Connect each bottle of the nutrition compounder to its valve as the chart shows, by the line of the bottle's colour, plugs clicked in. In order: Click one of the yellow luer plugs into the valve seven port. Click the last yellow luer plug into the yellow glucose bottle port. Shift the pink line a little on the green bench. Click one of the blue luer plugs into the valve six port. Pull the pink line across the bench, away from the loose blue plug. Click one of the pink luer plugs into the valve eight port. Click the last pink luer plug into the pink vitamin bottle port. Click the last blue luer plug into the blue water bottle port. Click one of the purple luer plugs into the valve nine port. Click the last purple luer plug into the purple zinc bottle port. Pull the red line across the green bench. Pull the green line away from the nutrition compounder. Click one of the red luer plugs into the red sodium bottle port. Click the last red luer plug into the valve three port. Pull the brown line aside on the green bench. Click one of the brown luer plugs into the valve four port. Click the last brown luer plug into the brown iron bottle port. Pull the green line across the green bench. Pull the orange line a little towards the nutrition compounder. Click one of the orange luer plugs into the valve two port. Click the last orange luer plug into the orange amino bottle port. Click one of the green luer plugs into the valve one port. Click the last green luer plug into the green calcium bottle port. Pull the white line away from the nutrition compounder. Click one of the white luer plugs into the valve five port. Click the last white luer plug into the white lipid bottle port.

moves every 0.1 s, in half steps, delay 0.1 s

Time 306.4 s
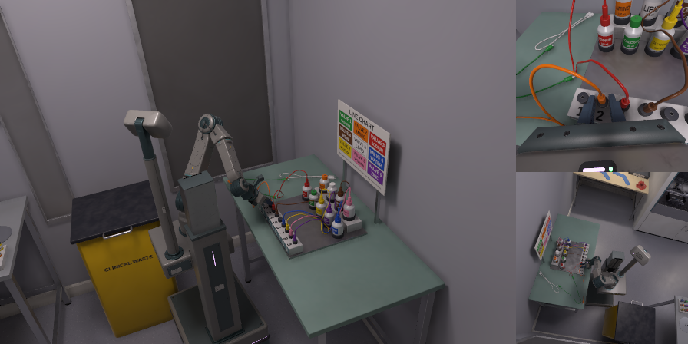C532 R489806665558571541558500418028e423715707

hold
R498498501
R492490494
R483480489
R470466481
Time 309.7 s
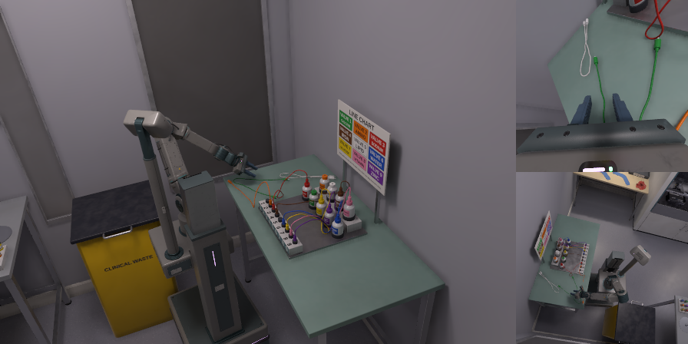C532 R469808742573568511476541412039e362715709

R428498512505512539500
R437496509505508539500
R447494505503506539500
R453494505503504541504
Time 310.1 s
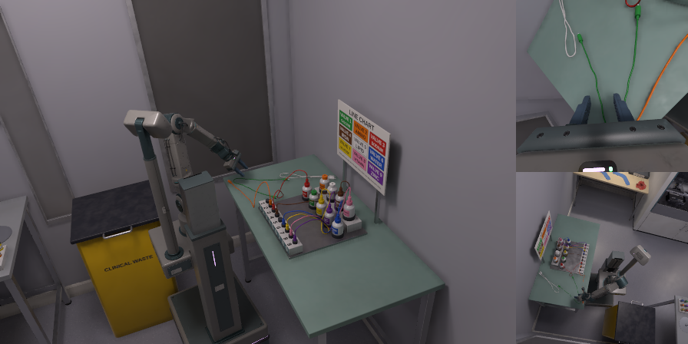C532 R454807744554584509459536416042e381701687

R460494507503502541500
R468494505503502541500
R472494503503500541500
R478496503503498541504
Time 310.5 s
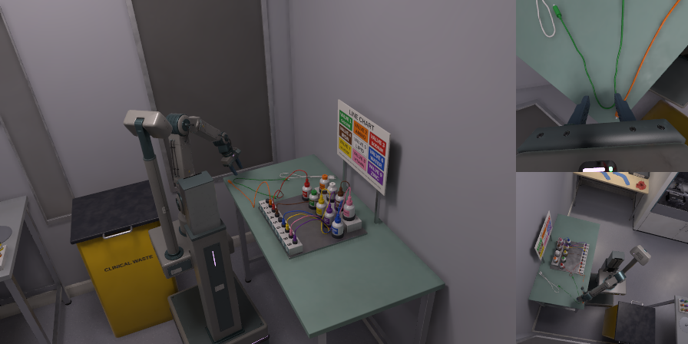C532 R446806745528595511449524417046e391698679

R482496502503498539500
R486498503503498539500
R490498501503496539500
R492498503503496539500
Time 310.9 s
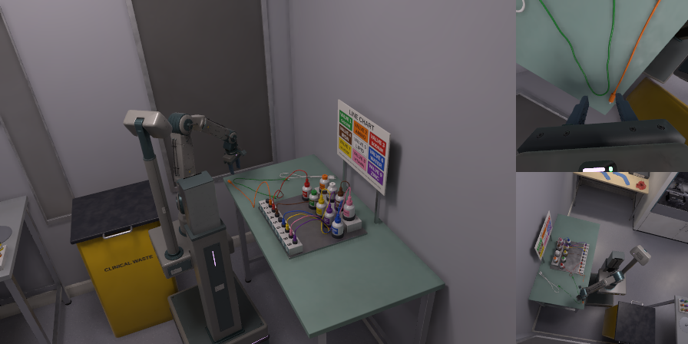C532 R442805745500599513446511417050e394699681

R497498503501496535500
R498500501500496525500
R500500500500498513500
hold
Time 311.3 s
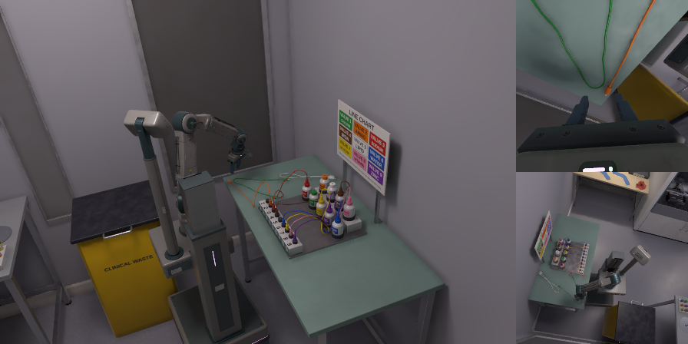C532 R442805746479597514447500415050e397701689

R499500498
hold
R499496496503502501476
R495486491506506506500
R492474484510512511500
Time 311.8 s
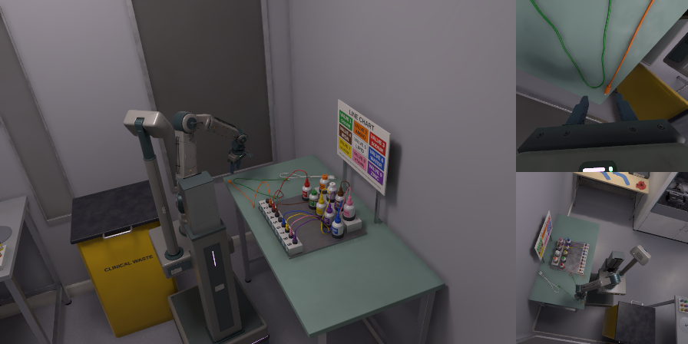C532 R441805745478596514447500415041e398701689

R492464482516518516500
R490464482519522519500
R489472485519524519500
R489488487517524520500
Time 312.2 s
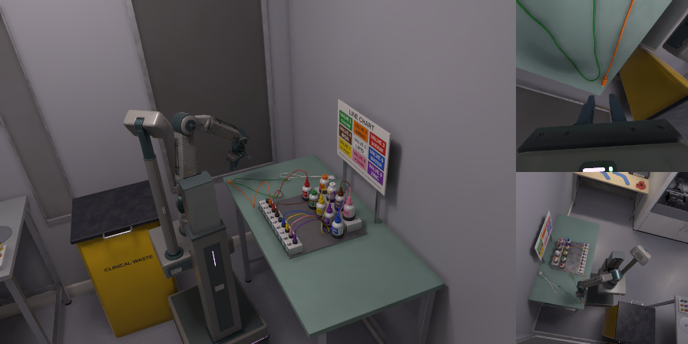C532 R440798742471592527437503422026e398699679

R490502491520524521500
R492518490520524521500
R492530490520522521500
R494538494517522520500
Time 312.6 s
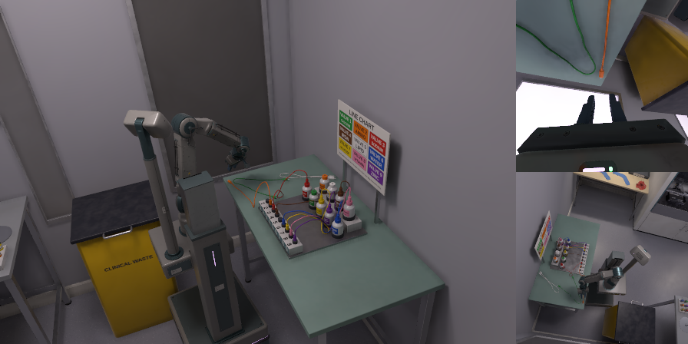C532 R438798740464582545424503435026e399698674

R497542497517520518500
R499542496513516513500
R499540498
R500534500
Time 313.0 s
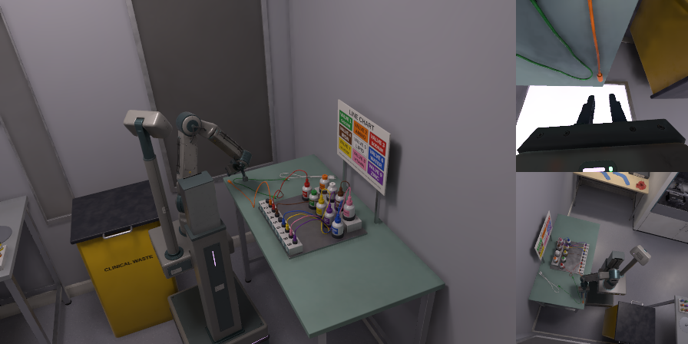C532 R437807738462571559416500446026e403700682

R498526501500500500500
R500516500
hold
hold
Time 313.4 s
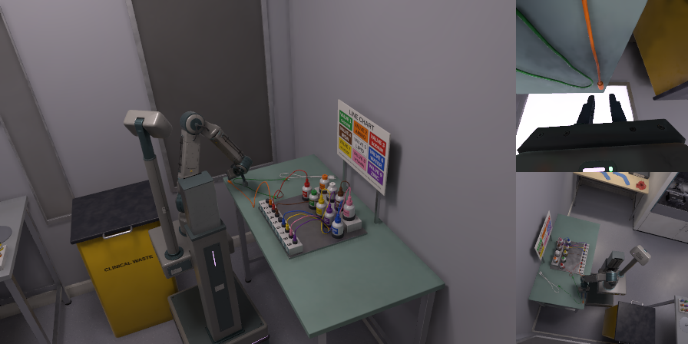C532 R437812738462570560415500447026e406702689

hold
R487518519500498500497
R477536537500496500500
R474544541500496500500
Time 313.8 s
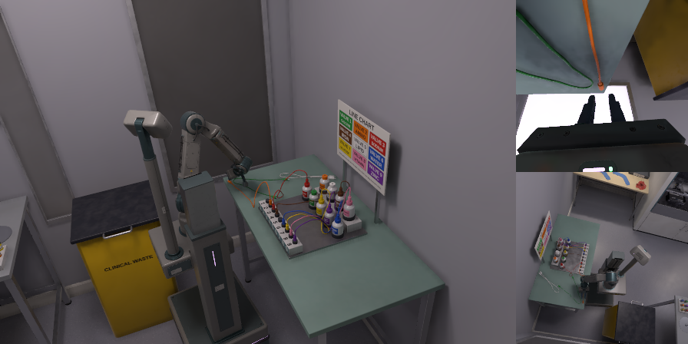C532 R436813740462570560415500447023e406703690

R481538530
R489530516
R494526508
R499518503
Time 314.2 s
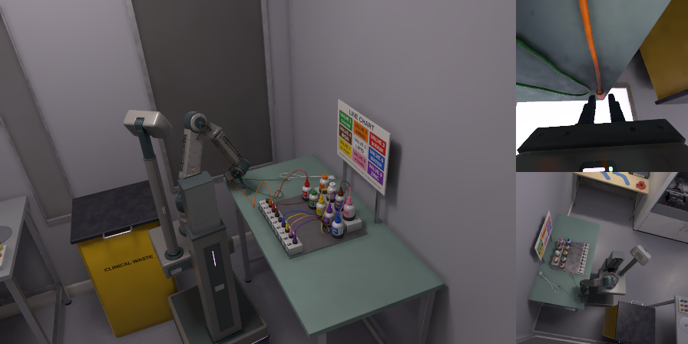C532 R432822746461570559417500445023e407707700

R500512500500500500493
hold
R497512499
hold
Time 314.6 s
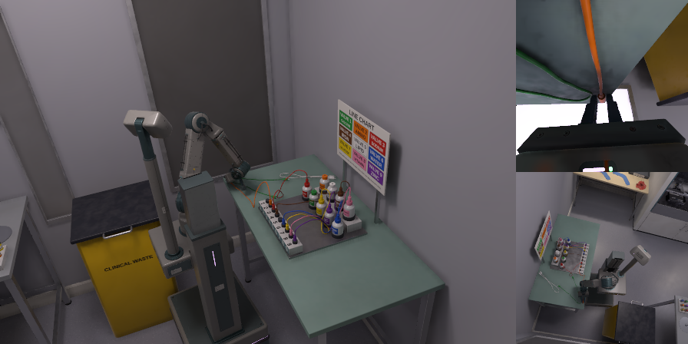C532 R432823747461570560417501445016e408708702

hold
hold
hold
R497510499496498501484
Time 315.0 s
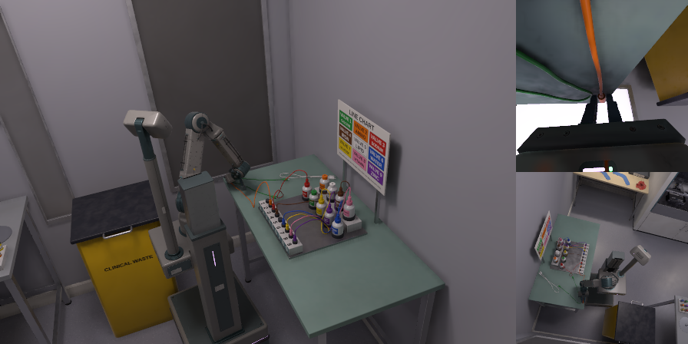C532 R432823747461569561416501445016e408708702

R496506499
R496502499
R495502497
R497504497496500501500
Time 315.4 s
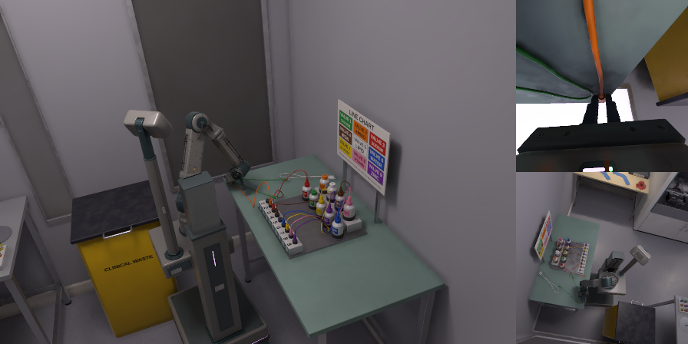C532 R432823747461570560417501444013e408708702

R497504499
hold
hold
hold
R506490494496496493500
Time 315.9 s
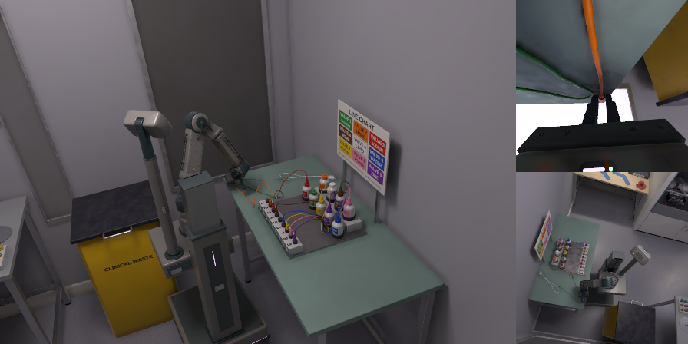C532 R432823747461570560417501445013e408708702

R517476488493492485500
R539460478494488477500
R559450469494484470500
R573446460494480468500
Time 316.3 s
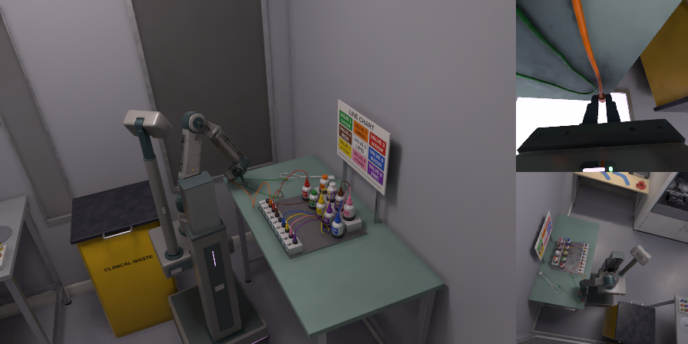C532 R436819745465576555420506440013e405704695

R579448459495478468500
R583452457495478468500
R585452459498476469500
R585452459498476469500
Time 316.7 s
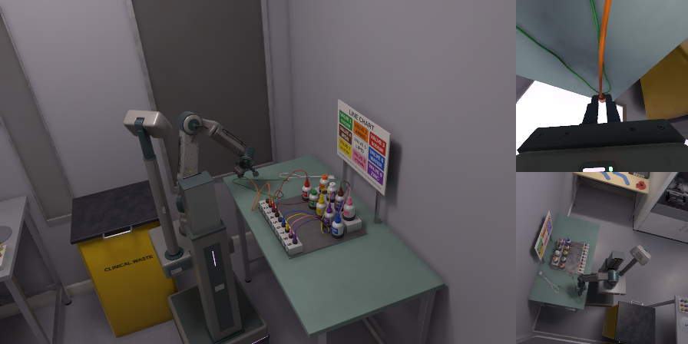C532 R451808736476584548433521429013e403700684

R587454458498476469500
R587454458500476468500
R585456458500474470500
R585458458500474470500
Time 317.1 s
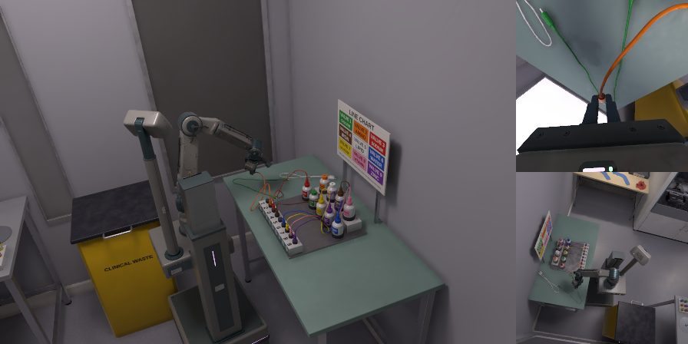C532 R469798727487589544452533419013e405700680

R584458461500476470500
R584458461502476470500
R584460461502474470500
R585462463502474470500
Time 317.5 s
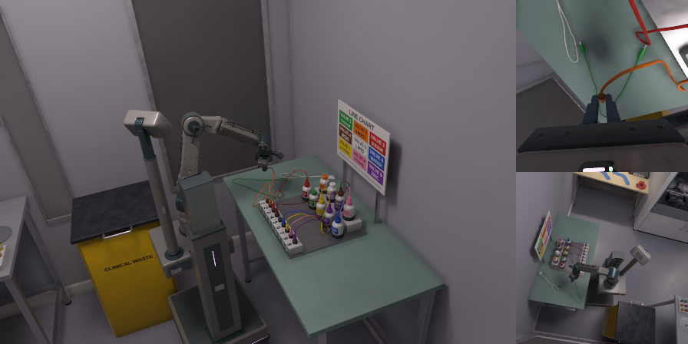C532 R487789718499590543476541412013e408700680

R583462464502476470500
R581464464502476470500
R581464464502476470500
R583466465502476470500
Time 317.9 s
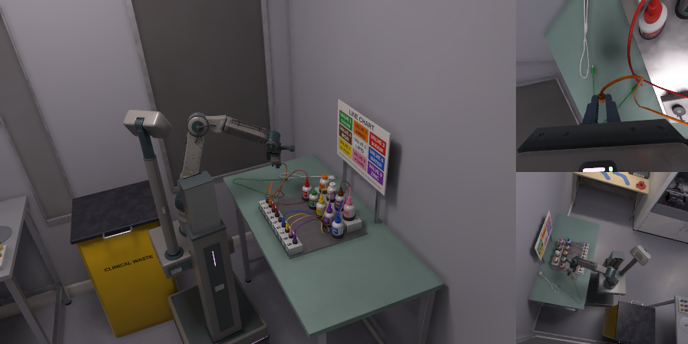C532 R504781710510589545502545411013e414702682

R581468466502476470500
R580470467502476468500
R580470467502476468500
R580472469502476468500
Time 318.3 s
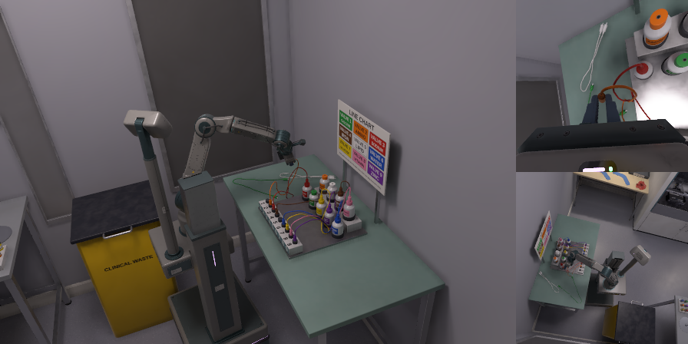C532 R521774703520585549527543414013e423705683

R580476469502478468500
R578480469500478468500
R576482470497478467500
R573488473497478467500
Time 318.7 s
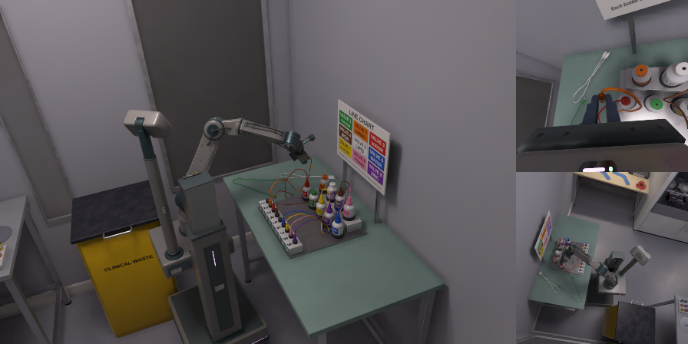C532 R539769695531579554553532422013e436711681

R569494474495478468500
R566504476493480467500e543526496
R559516480489480468500
R542534486488484472500
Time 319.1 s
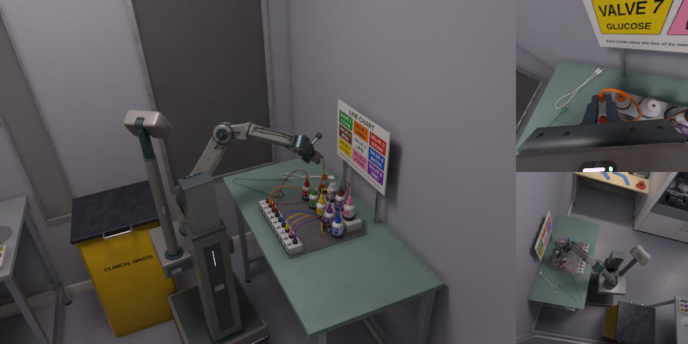C532 R551768691539573556569517429013e444715679

R528546488489488479500
R513550494493492485500
R504542499
R500526500
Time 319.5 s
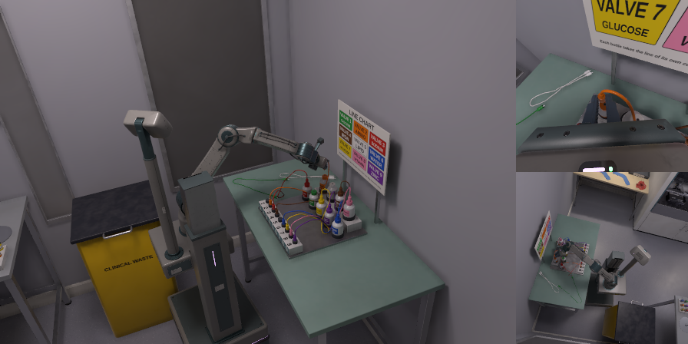C532 R558776688545571554577501436013e448718679

R498510501
hold
hold
hold
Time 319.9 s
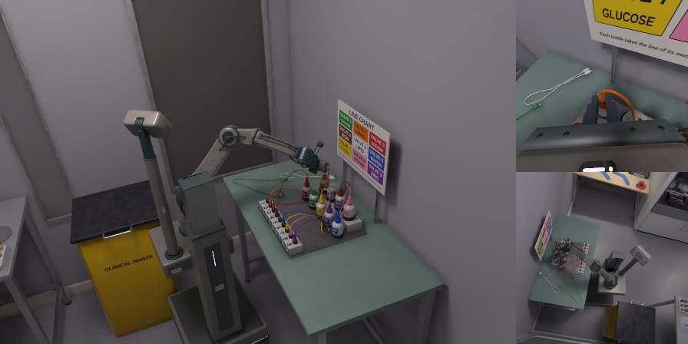C532 R558780688545571554577500436013e449718680

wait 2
R502504499
R504508499
R504512499
R502514499
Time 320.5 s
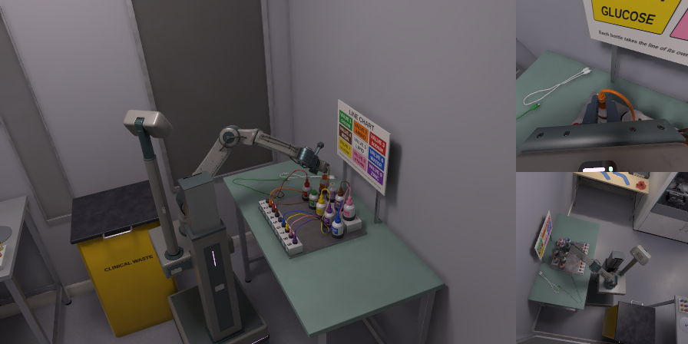C532 R559781688545571554577500436013e449719680

R500520500
R500522500
R498520501
hold
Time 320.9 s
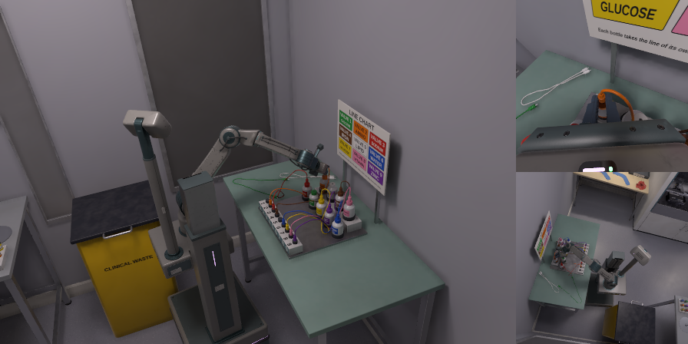C532 R559782688546569555577500436013e450719679

R500520500
hold
R500518500
R500506500
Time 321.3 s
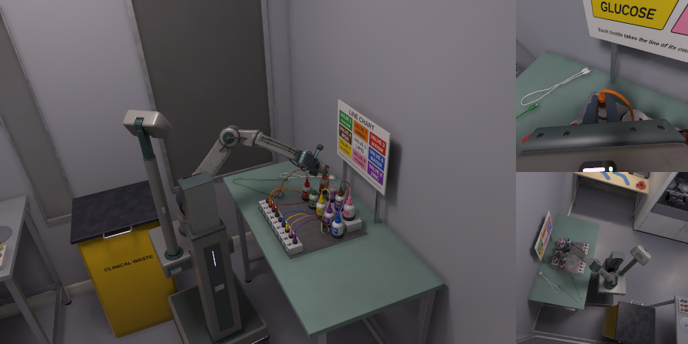C532 R559782688546569556577500436013e450719679

R497494499
R497492497
R497492497
R499500498
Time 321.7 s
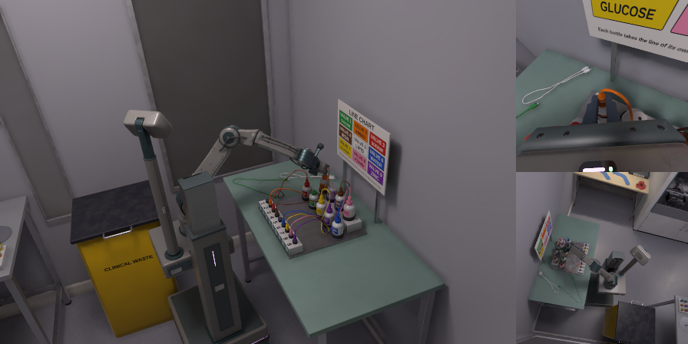C532 R558782688545571554577500436013e449719679

R500506500
R498512501
R498514501
R499512498
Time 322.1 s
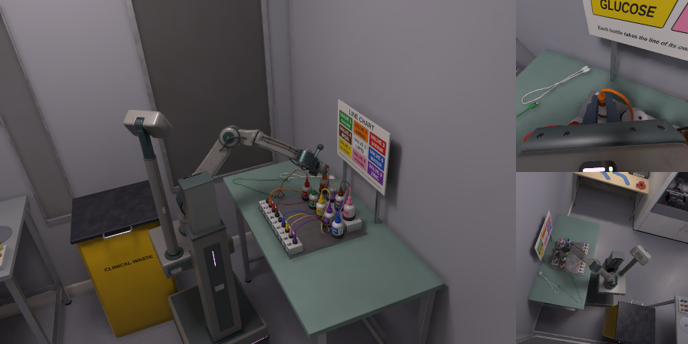C532 R558782687546570555577500436013e449719679

hold
R500512500
hold
R500510500
R500502500
R497492499
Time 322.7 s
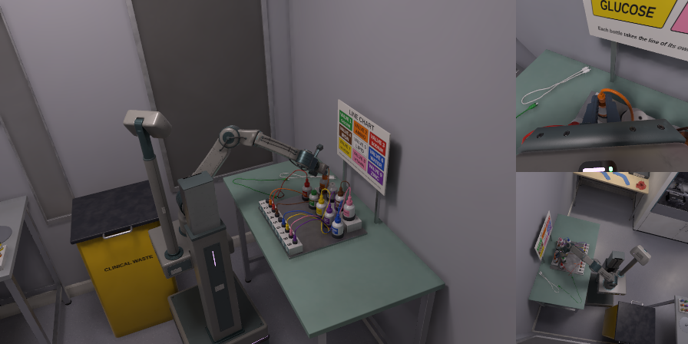C532 R558782687546570555577500436013e449719679

R500492500
R503494503
R503504503
R501506502
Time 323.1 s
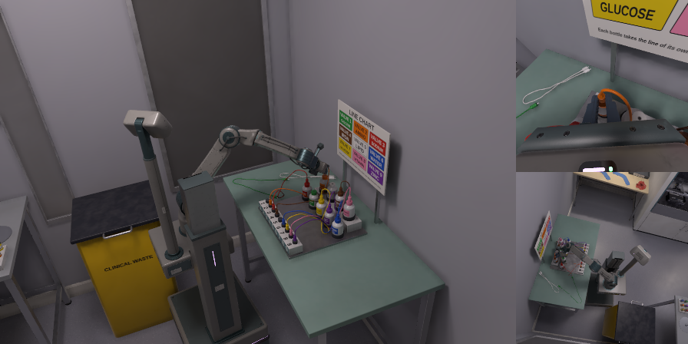C532 R558782688545571554577500436013e449719679

R500510500
R500514500
R500512500
hold
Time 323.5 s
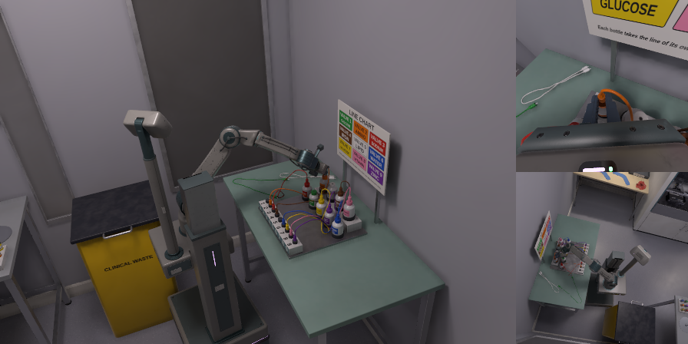C532 R558783688545570555577500436013e450719679

hold
R500518500
R500528500
R500528500
hold
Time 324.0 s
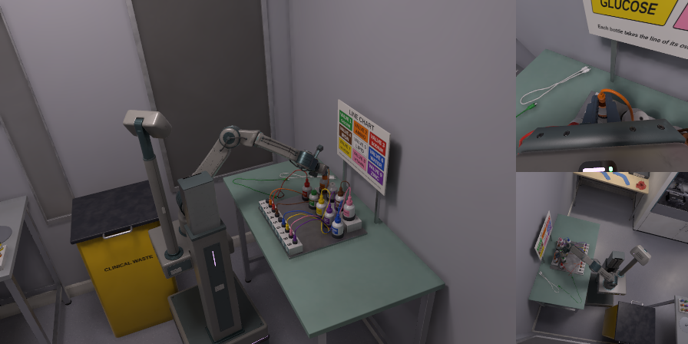C532 R558784688546569555577500436013e450719679

hold
R497520499
R497522499
hold
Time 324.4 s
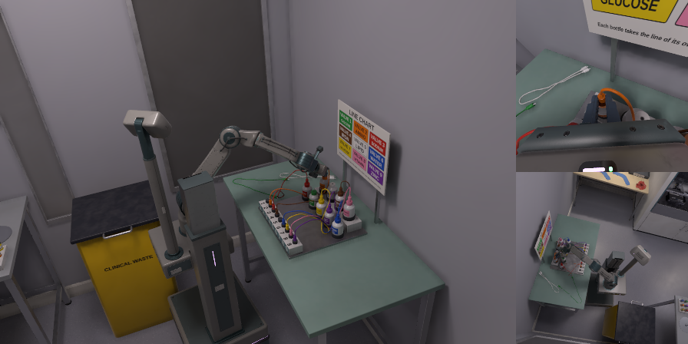C532 R558785688547569555577499436013e450719679

hold
R498510501
R498500501
R498498501
R497498499499500503500
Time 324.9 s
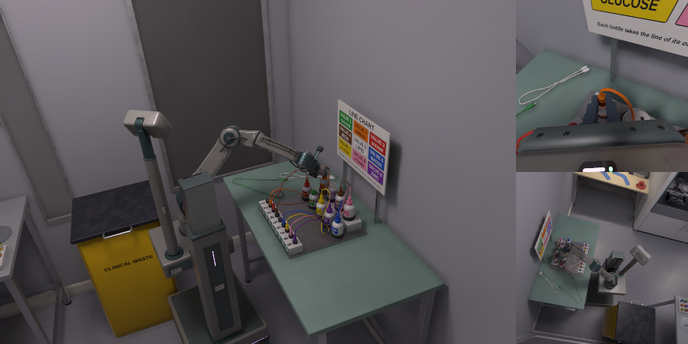C532 R558785688546570555577500436013e450719679

hold
hold
R497498499500500500515
hold
hold
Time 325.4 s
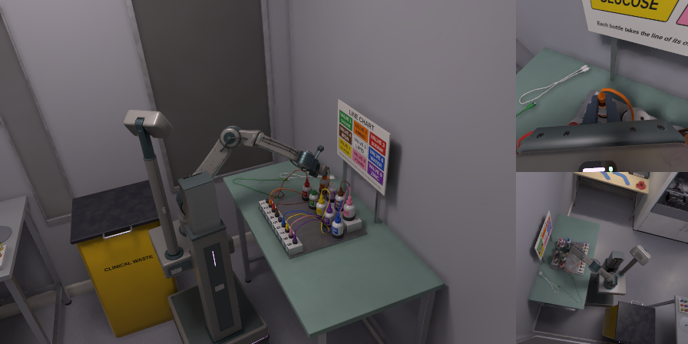C532 R558785688545571554577500436014e450719679

hold
R498494494
R492484488
R482470479
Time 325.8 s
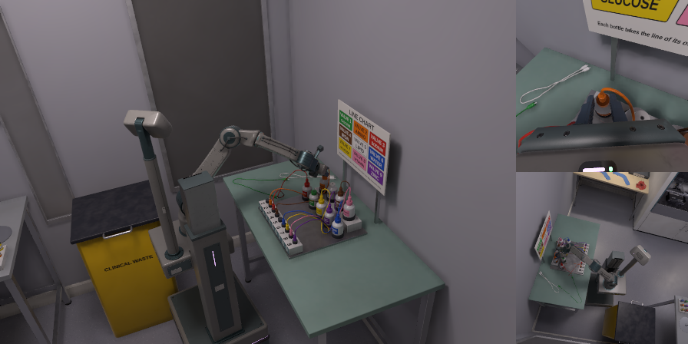C532 R558784687545571554577500436028e450719679

R473458469
R473456469492496503500
R482460477480492503500
R492464490472486503500
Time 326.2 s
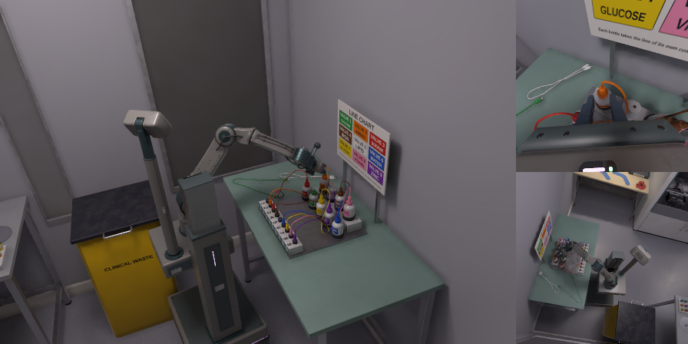C532 R553777682545572553577499436028e445715677

R495462497467484503500
R496460499465482503500
R495458504466480501500
R492458507468478500500e501508523
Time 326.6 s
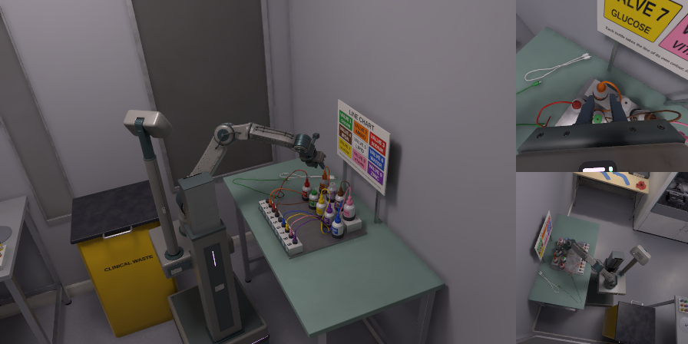C532 R552769680538583540584488447028e444715679

R489460510468478498500
R484464516469476496500
R479472520471474495500
R473478520472474493500
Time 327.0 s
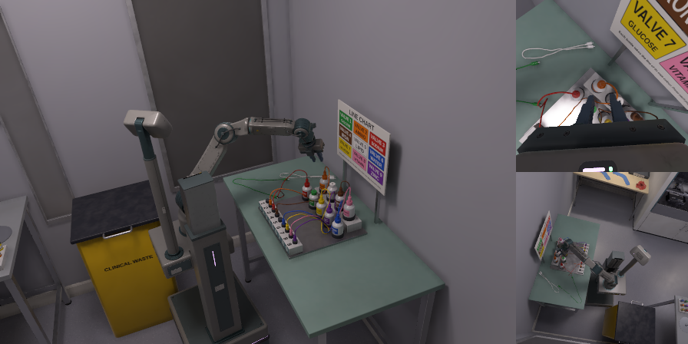C532 R550760683534591526591476465028e443716684

R466486524471474491500
R459496529471474491500
R453506529473474490500
R447518531473476488500
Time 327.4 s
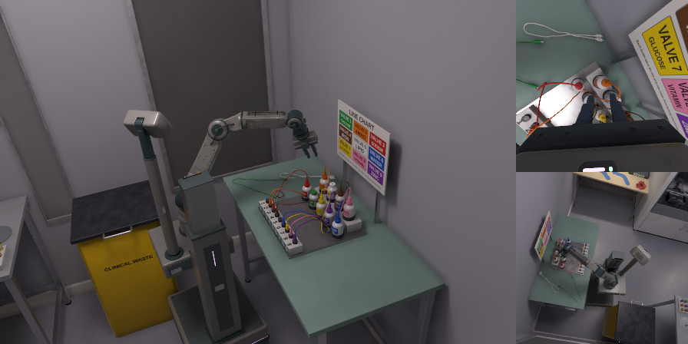C532 R543757687535592514593466488028e435712688

R441528531473476488500
R433538533473476488500
R431546534473474488500
R424552532473476488500
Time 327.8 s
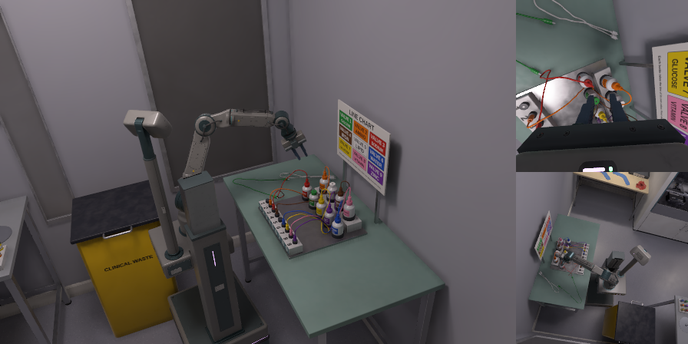C532 R531763694542591503590458512028e418705689

R422560531471478489500
R421566529469478489500e436486492
R420568527468478492500e441492501
R421568523468478494500e447498512
